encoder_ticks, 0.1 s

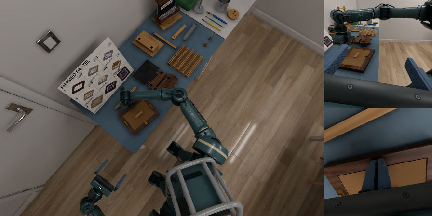R joints 86 31 -87 67 -94 89 53, 580 -209 39, 0 0 -100, -28 -96 0, 3. L joints 30 48 -16 111 -47 70 -68, 398 134 225, -6 -100 -7, -98 8 -20, 110. Torso joints 259. Base. Camera 250 -78 1154, 13 -20 -97, -84 -55 0
3021,2399,1054,2810,983,3056,2647,3,2387,2597,1872,3306,1517,2843,1273,110,259,0,0,2048

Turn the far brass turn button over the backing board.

3019,2399,1054,2809,982,3054,2651,16,2388,2597,1871,3306,1517,2843,1273,110,259,0,0,2048
